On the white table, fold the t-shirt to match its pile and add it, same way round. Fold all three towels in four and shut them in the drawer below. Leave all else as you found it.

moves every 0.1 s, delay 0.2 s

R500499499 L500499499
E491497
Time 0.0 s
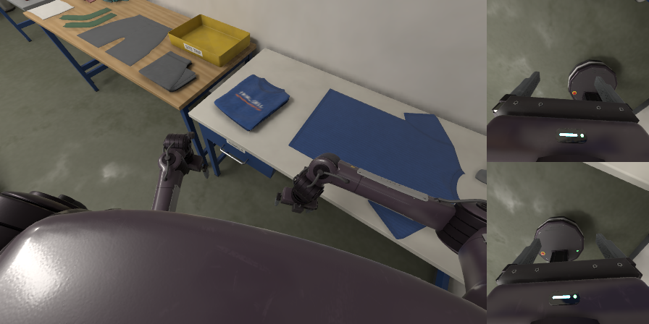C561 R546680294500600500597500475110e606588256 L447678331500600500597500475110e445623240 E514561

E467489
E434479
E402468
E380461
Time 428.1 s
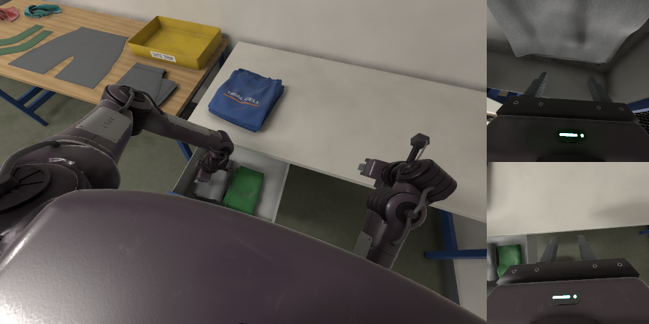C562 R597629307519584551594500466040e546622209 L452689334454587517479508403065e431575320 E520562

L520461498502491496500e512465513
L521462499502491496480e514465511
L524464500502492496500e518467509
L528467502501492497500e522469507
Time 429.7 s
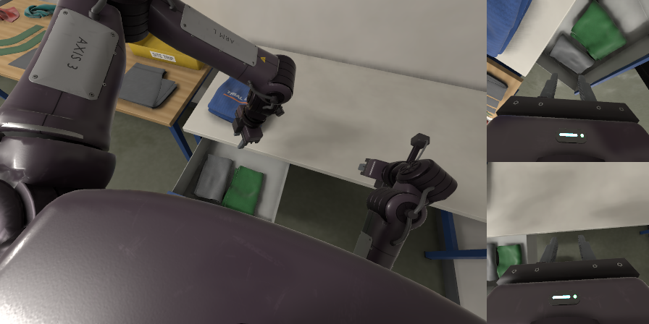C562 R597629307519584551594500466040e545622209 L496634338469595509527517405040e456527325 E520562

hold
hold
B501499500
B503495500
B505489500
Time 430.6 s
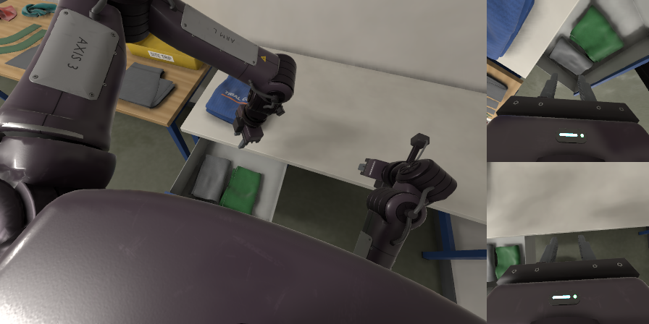C562 R597629307519584551594500466040e548622210 L496634338470595509527517405040e459527325 E520562

B519463500
B521459501
B523455501
B525450500
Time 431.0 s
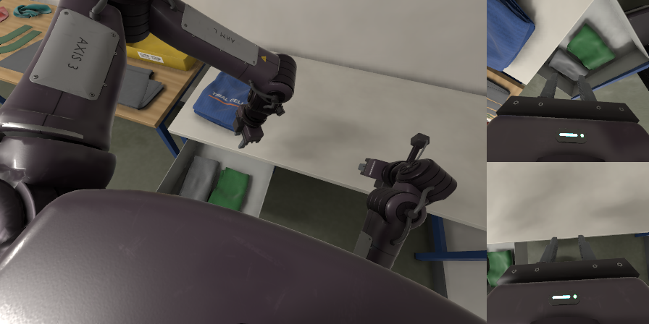C562 R597629307519584551594500466040e549622209 L496634338470595509527517405040e459527325 E520562

B527447500
B529444500
B530441500
B531439501
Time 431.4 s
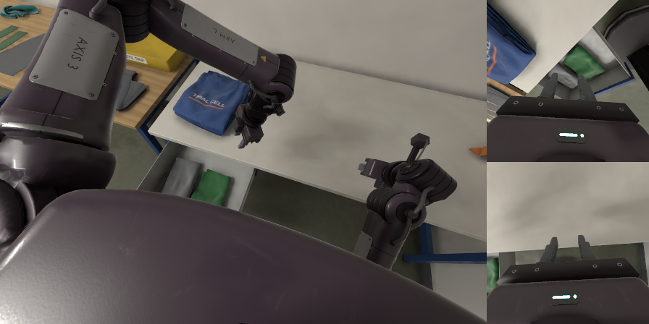C562 R597629307519584551594500466040e550622210 L496634338470595509527517405040e460527325 E520562

B532438501
B532437500
B532436500
B533436500
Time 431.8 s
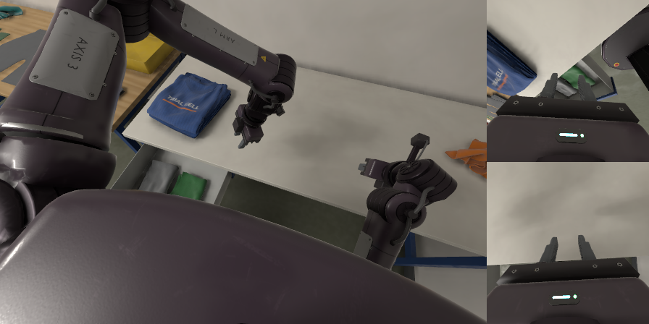C562 R597629306519584551594500466040e549622209 L496634338470595509527517405040e460527325 E520562

B533436500
B532437501
B532438501
B531441500
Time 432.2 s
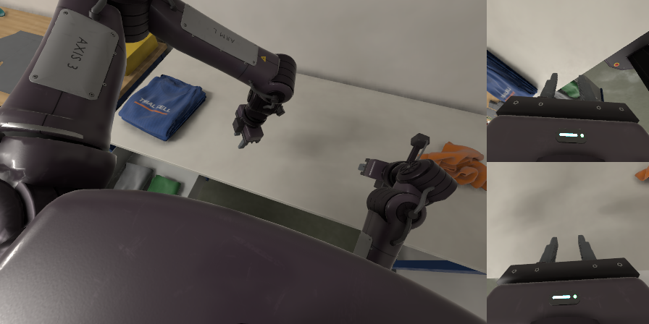C562 R597629306518584551594500466040e549622209 L496634337470595509527517405040e459527325 E520562

B529443500
B527445501
B526448501
B525452500
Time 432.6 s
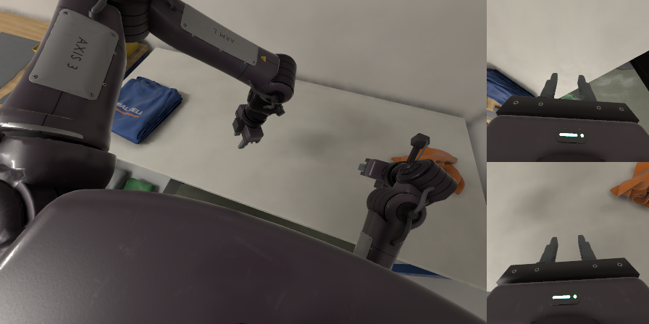C562 R597629306518584551594500466040e548622209 L495634337469595509527517405040e459527324 E520562

B523456500
B520460500
B518465500
B516470500
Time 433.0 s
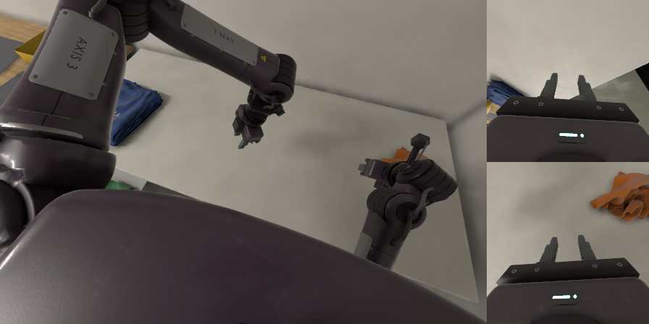C562 R596629306518584551594500466040e547622209 L495634337469595509527517405040e457527324 E520562

B513475500
B510480500
B507485500
B504491500
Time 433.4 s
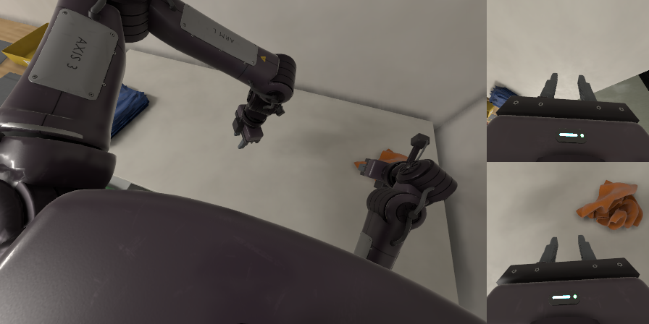C562 R596629306518584551594500466040e546622209 L495634337469595509527517405040e456527324 E520562

hold
hold
hold
hold
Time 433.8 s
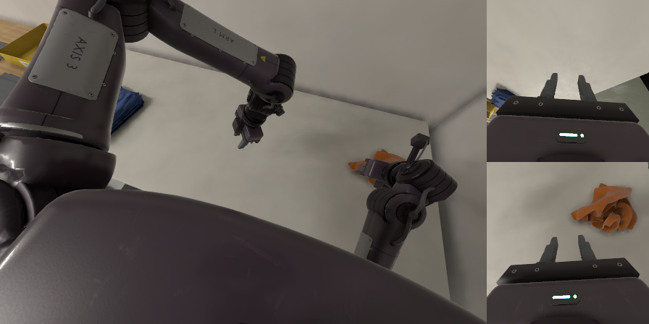C562 R596629306518584551594500466040e545622209 L495634337469595509527517405040e455527324 E520562

hold
hold
hold
hold
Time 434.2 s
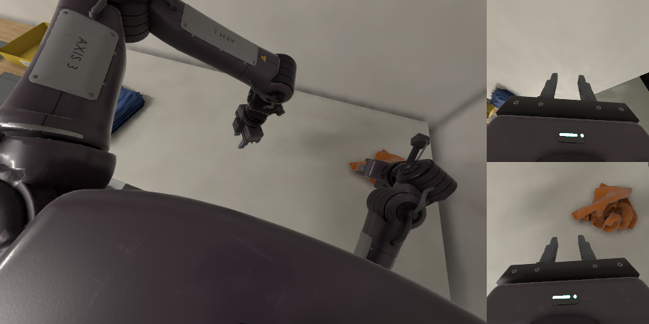C562 R597629306519584551594500466040e545622209 L496634338470595509527517405040e456527324 E520562

hold
E492499
E469493
E437485
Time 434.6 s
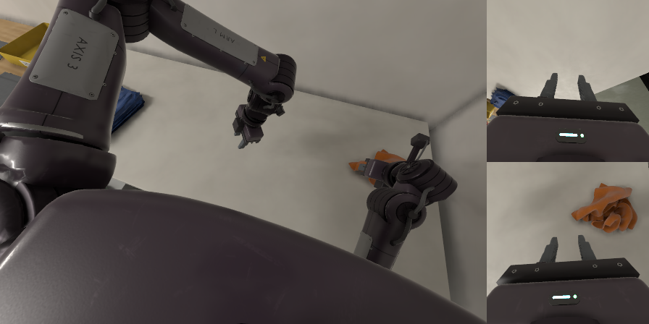C562 R597629307518584551594500466040e545622209 L495634337470595509527517405040e456527324 E520562

E404477
E381471
E371469
E378471
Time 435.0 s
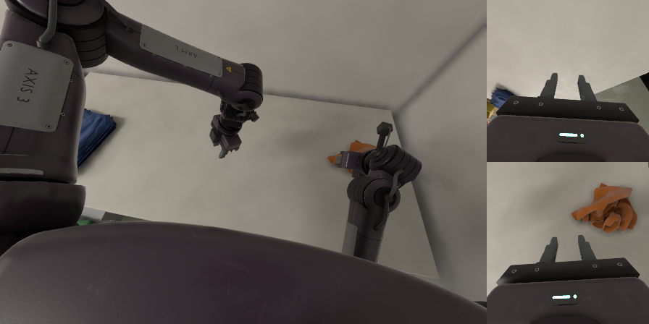C558 R571630330503584554600500494040e549624222 L465635331468595500553517417040e430529307 E503558

E400476
E434484
hold
hold
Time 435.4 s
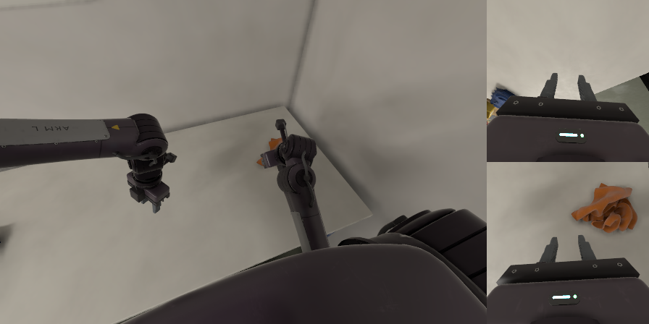C551 R512633350476584549590500543040e546626246 L419638300473595484586517453040e401531262 E474551

hold
hold
hold
hold
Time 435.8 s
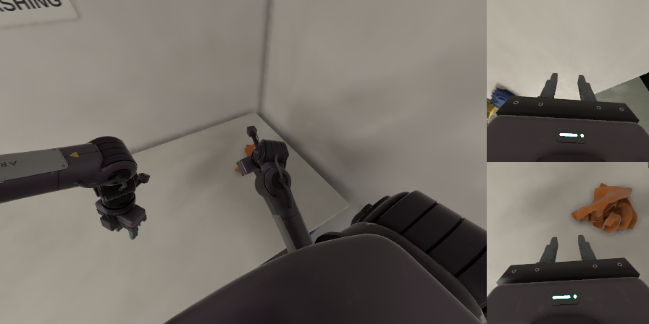C550 R502634351473584547587500550040e544627249 L414639293474595482590517460040e398532254 E470550

R493512511496501498496
R486525522491502496500
R484529527489503495500
R484529527489503495500
R484528525490503495500
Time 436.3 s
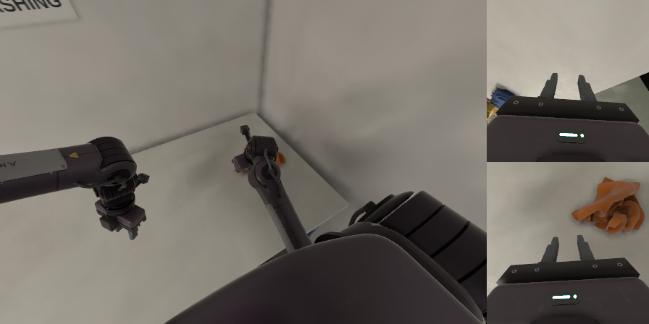C550 R497643359478590538588501547036e542627262 L414639293474595482590517460040e398532254 E470550

R484527524490503495500
R484527524490503495500
R485525523490502495500
R490515513494501497500
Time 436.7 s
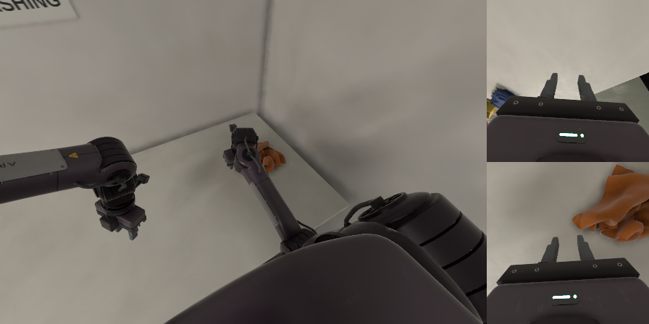C550 R491656371487596523590502543036e535623279 L414639293474595482590517460040e398532254 E470550

hold
R500499498
R501498498
hold
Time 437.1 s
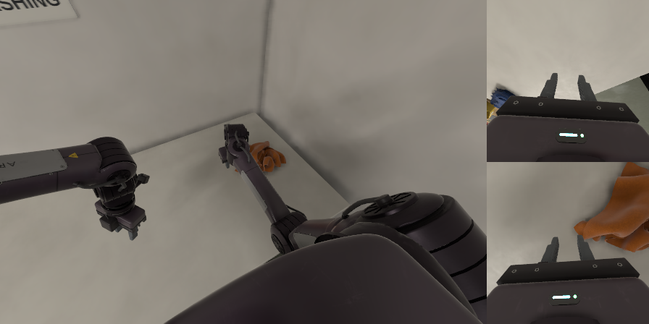C550 R488660374490598518591501542036e531621284 L414639293474595482590517460040e398532253 E470550

hold
R502508505502504496497
R506516510504507491500
R509519511504508490500
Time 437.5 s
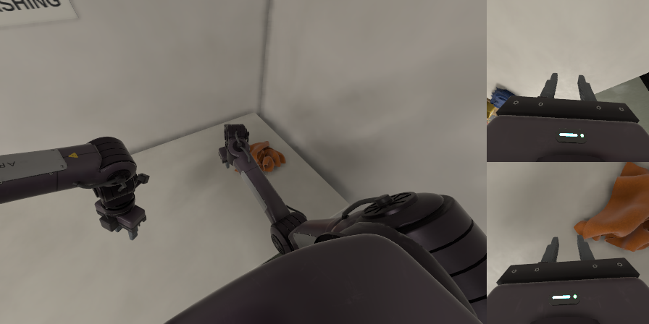C550 R488661375493598519592499540036e532620285 L414639293474595482590517460040e398532254 E470550

R508518510504507491500
R505516506503504494500
R502513501
R501512498
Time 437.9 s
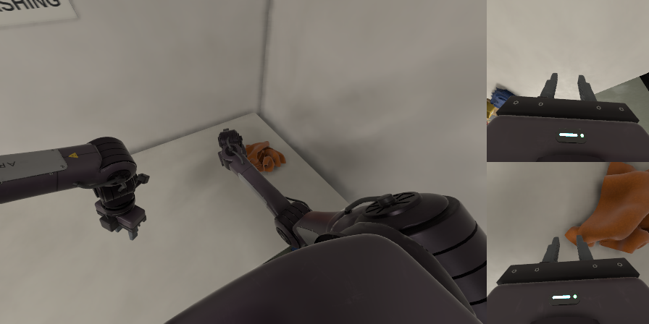C550 R491670380508597524594484530033e534618290 L414639293474595482590517460040e398532254 E470550

R500512498
R500513498
R500512499
R501507499
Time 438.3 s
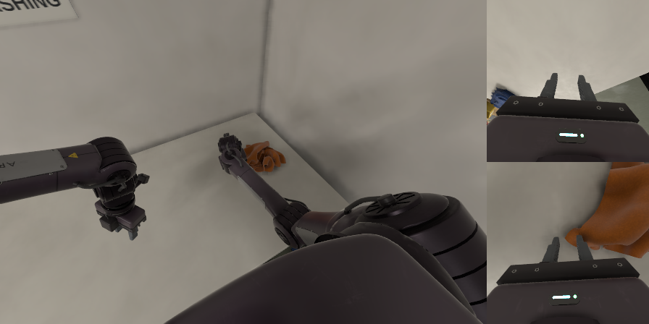C550 R491676380508597525594484530033e533618290 L414639293474595482590517460040e398532254 E470550

R500501499500500500497
R501501499500500499500
R502501500501500498495
R503501500501500497500
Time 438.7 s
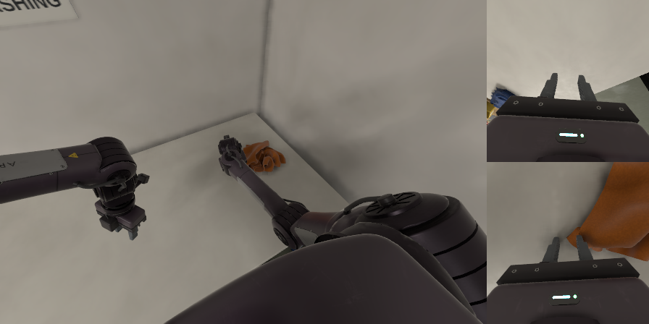C550 R491677380509597525594484530030e533618290 L414639293474595482590517460040e398532254 E470550

R503501500501501497497
R504502500501501497500
R504502501501500497497
R505502501501500497500
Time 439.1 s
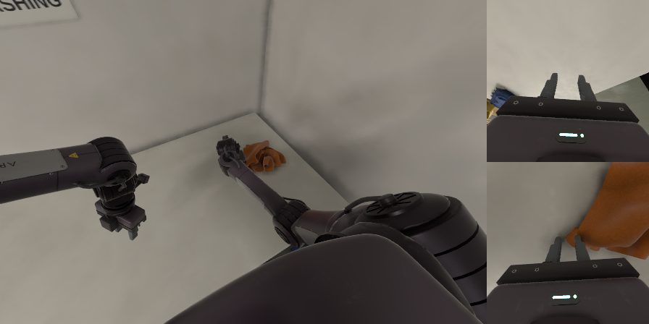C550 R492677380513596526593480529026e534618291 L414639293474595482590517460040e398532254 E470550

R505502501501500497497
R505502501501500497500
R505502501501500497490
R508502501501501498490
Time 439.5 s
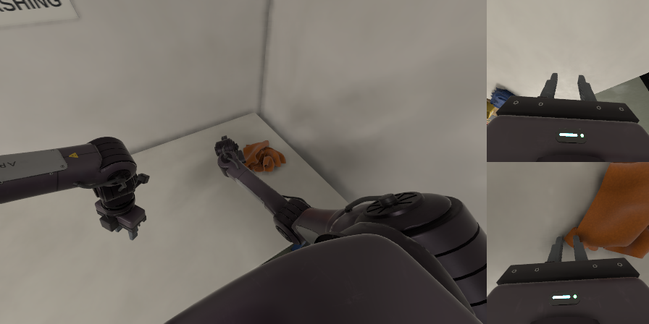C550 R492677380516595527592476530021e534617293 L414639293474595482590517460040e398532254 E470550

R508500501501500499495
R507500501500500499495
R504500500500500500495
hold
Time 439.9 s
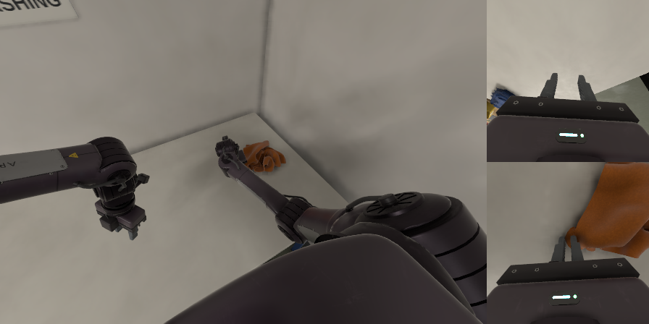C550 R494677381518594527592474529011e535617293 L414639293474595482590517460040e398532254 E470550

hold
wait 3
R500499499 L500498499
R500494499e495492502 L500493499e501495501
R500486499e495484502 L501486499e501487502
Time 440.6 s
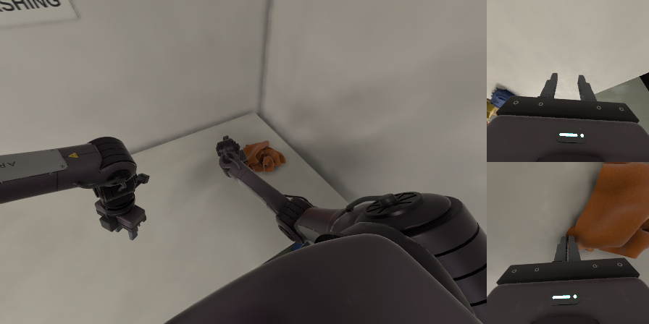C550 R495677381518594528592474529003e536617293 L414638293474595482590517460040e398532254 E470550

R500479499e497478502 L501480499e501482502
R500474498e498477502 L501475498e501479501
R500473498e498477503 L500474498e501478500
R500475499e498477503 L500475499e501479501
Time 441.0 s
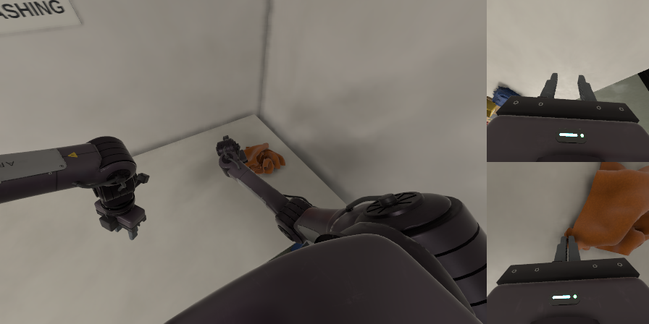C550 R495677381518594528592474529003e536616292 L414638293474595482590517460040e398530253 E470550

R501478499e497477503 L500478499e501480502
R501477499e496477502 L500478499e501480502
R500478499e496477502 L500479499e501481502
R500479499e497477503 L500479498e501481502
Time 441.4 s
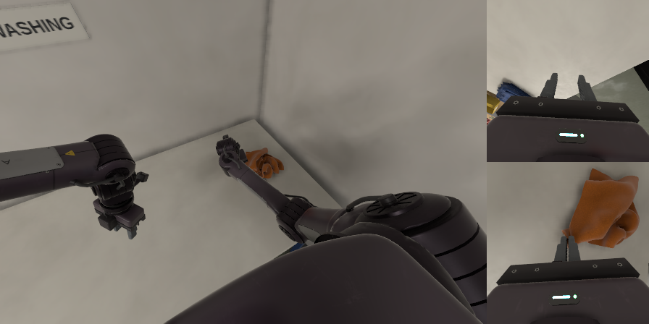C550 R495676381518595528592474529003e536616292 L414637293474595482590517460040e398530253 E470550

R501478499e497477503 L500478498e501480502
R501477499e497477503 L501478499e502480502
R500478499e496477502 L501479499e502481502
R500483499e495477502 L500484499e502483503
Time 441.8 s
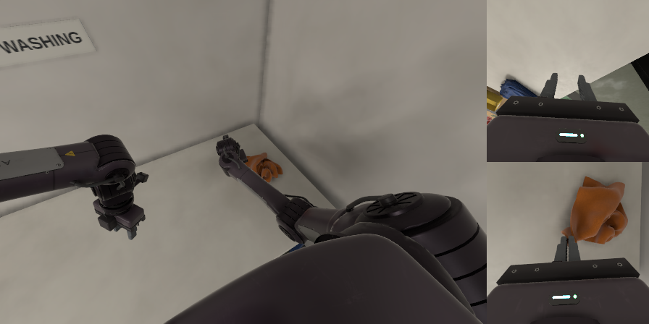C550 R495676381518595528592474529003e536616292 L414637293474595482590517460040e398530253 E470550

R500490498e495483502 L500490498e502489503
Re496492502
hold
hold
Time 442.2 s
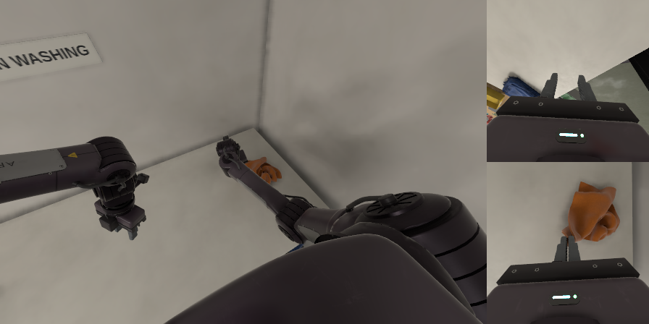C550 R495678381518594528592474529003e535617292 L414639293474595482590517460040e398532254 E470550

hold
R501498499
B498501500
B493506500
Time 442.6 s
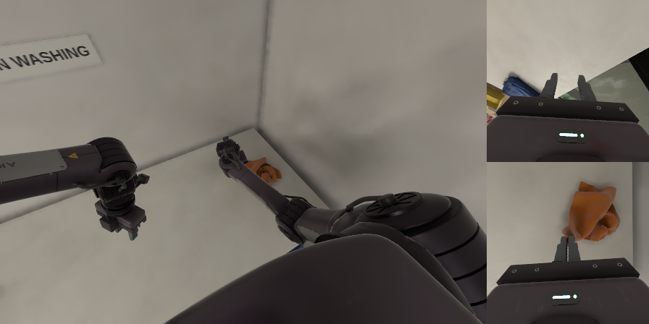C550 R495678381518595528592474529003e536618292 L414639293474595482590517460040e398532253 E470550

B483513500
B473520501
B465526501
L499498493 B458531501
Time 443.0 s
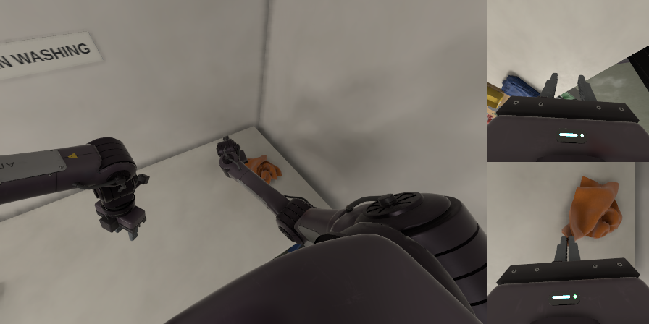C551 R495678379517595527592475529003e536617289 L414639291474595482590517460040e398531250 E470550

B452534501
B450536501
B450537501
B451537501
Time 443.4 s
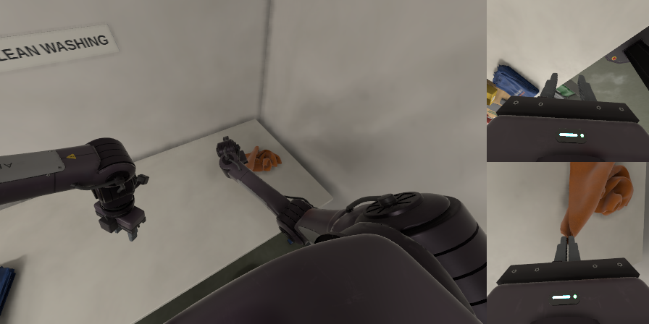C550 R495677381518594528592474529003e536618296 L414638293474595482590517460040e398532257 E470550

B454534501
B459530501
B465525501
B473519500
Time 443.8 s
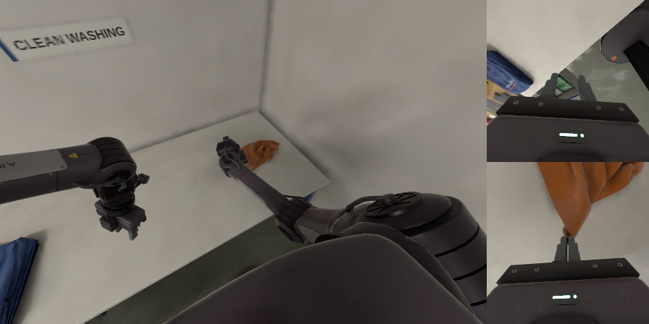C550 R495677381518594528592474529003e536618296 L414639293474595482590517460040e399532257 E470550

B483513500
hold
hold
hold
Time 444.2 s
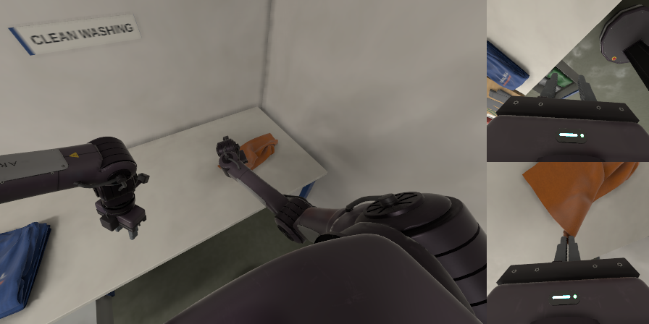C550 R495677382518594528592474529003e535617295 L414639294474595483590517460040e399532256 E470550

hold
hold
hold
hold
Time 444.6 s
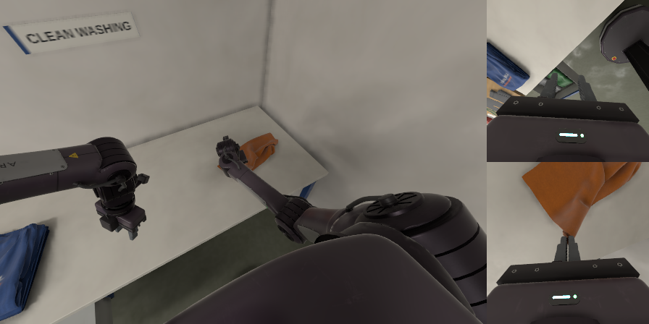C550 R495678380517595527592474529003e536617291 L414639292474595482590517460040e398532252 E470550

hold
hold
hold
hold
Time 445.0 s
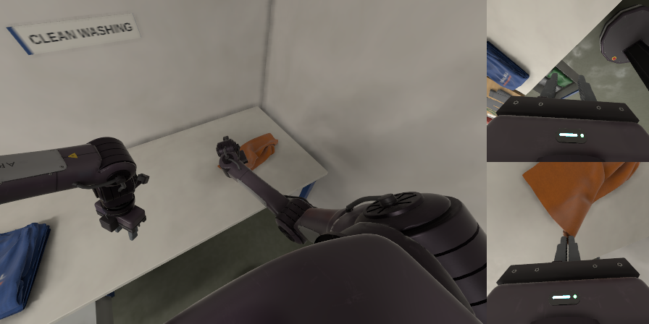C550 R495677381518594528592474529003e535617292 L414639293474595482590517460040e398532254 E470550

hold
E501500
E517500
E545500
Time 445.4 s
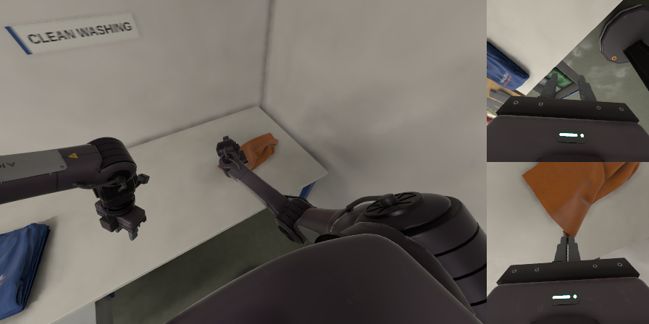C550 R495678381518595528592474529003e536618292 L414639293474595482590517460040e398532254 E470550

E576500
E595500
E595500
E573500
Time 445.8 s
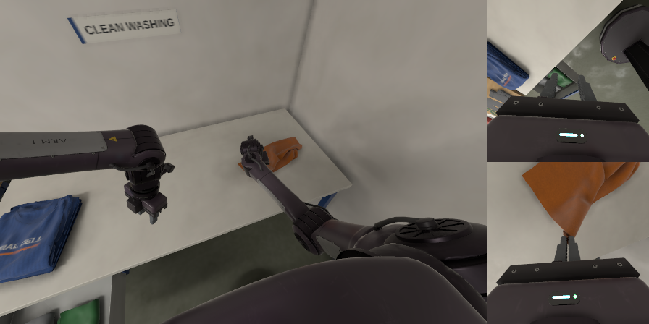C550 R536678376524595522597474504003e552617280 L434639313470595490576517437040e409532279 E485550

hold
hold
hold
hold
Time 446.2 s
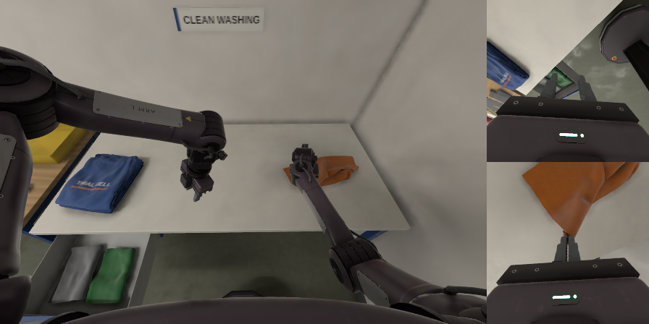C550 R572677362529595515595474480003e563617265 L458639326468595497558517421040e425532300 E500550

hold
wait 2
R498489498503493498500 L498500498503499496510
R497479498507486496500 L497500497506498493500
R496476497508484496500 L495499496508498492500
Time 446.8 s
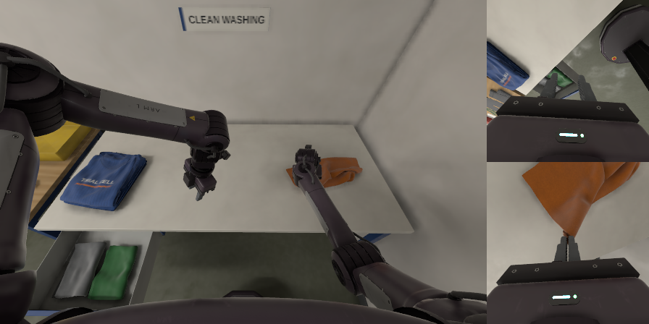C550 R572676362529594518595474483003e564618263 L458639326471596499559517421040e423532299 E500550

R495476496508485496500 L496499496508498492500
R495476497507485496500 L497499497508498491500
R496477498507484496500 L497500498507498491500
R496477499508484496500 L497500498507498492500
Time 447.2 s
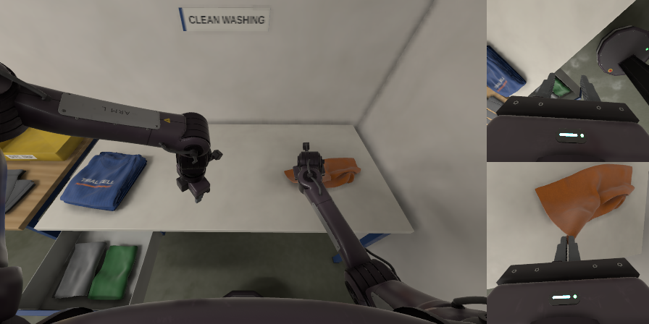C550 R570664361528588538594468505003e571621254 L457639325485598511564518425050e411531295 E500550

R495476498508484495500 L497500497508498492500e474507486
R495476497508484495500 L497499497508499492500e469513483
R495476497508485496495 L496499497507499492500
R494477497507485496500 L496499497507498492500
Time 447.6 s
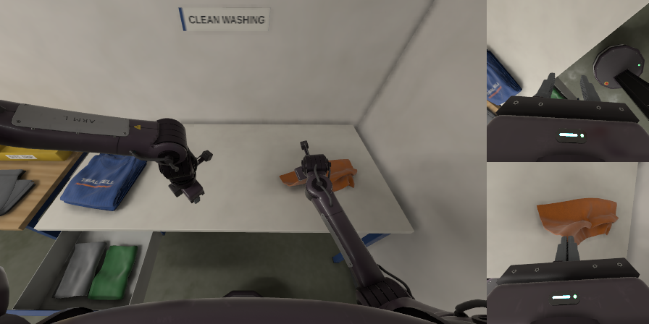C550 R568655361524582553589460521001e574623244 L455639325495598521568518429050e398535288 E500550

R494477498507484496500 L497499497507498491500
R495477498508484496500 L497499497507498491500
R494476497508485496500 L498499498508498492500e476515476
R495482497505490497500 L499499498506499495500
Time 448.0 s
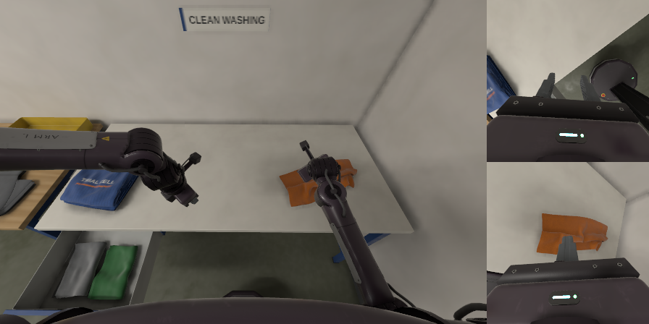C550 R566645360514574566579451537000e572625237 L454639324507595531572517433050e387539279 E500550

R498493498502496499500
L501499500500500499500
R502501500 L502500500
hold
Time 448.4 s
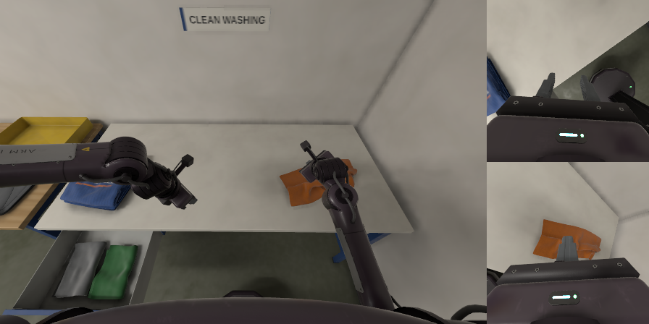C550 R564640360510570570574448542000e571626235 L454638324511593535574516434050e383542275 E500550

hold
hold
R498514497498505504540
R497529496496509507540
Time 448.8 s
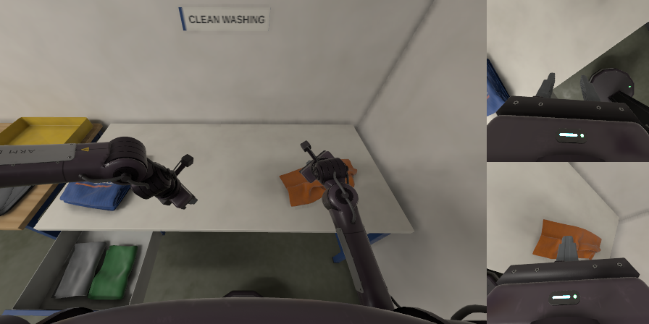C550 R564640360510570570574448542000e570626234 L454638324511593535574516434050e383542274 E500550

R496535495495511508540
R496534495495511509540
R496534495495511509529
R496534494495511509500
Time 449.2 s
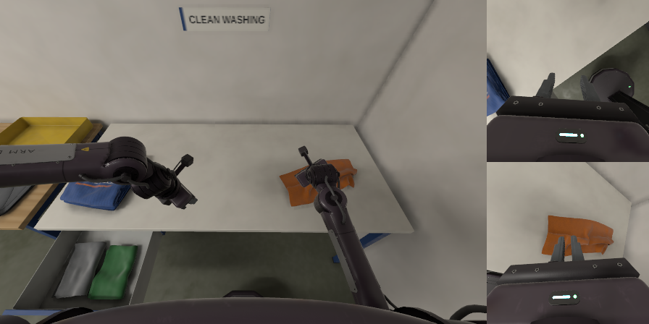C550 R563657358511577563587462531033e567626234 L454638324511593535574516434050e383542274 E500550

R495534494495511509500
R496533494495511508500
R499532495496508506500
R502532496497506505500
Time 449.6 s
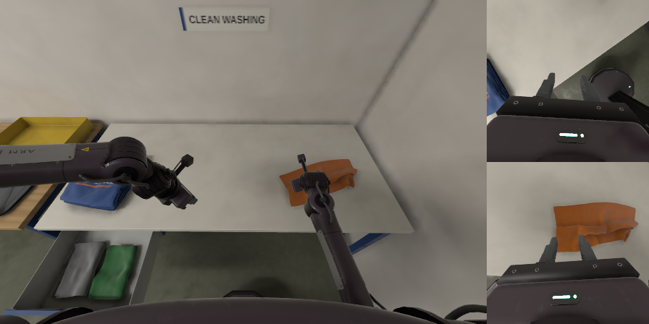C550 R561670357511582556595474520041e561627235 L454638324511593535574516434050e383542275 E500550

R503531496498505504500
R502531496498505504500
R502531496498504504500
R502531496498504504500
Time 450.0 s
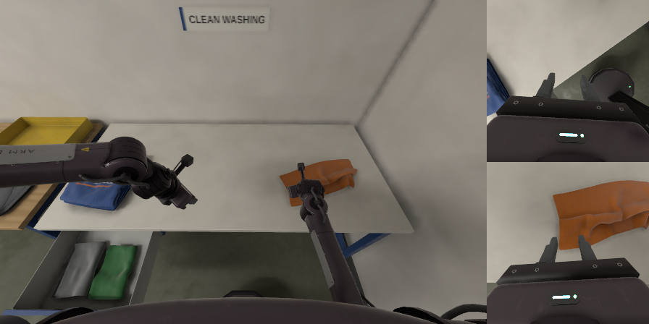C550 R561685355510585551597481512041e557627237 L454638324511593535574516434050e383542274 E500550

R503532496498505503500
R502529496498505503500
R501517497
hold
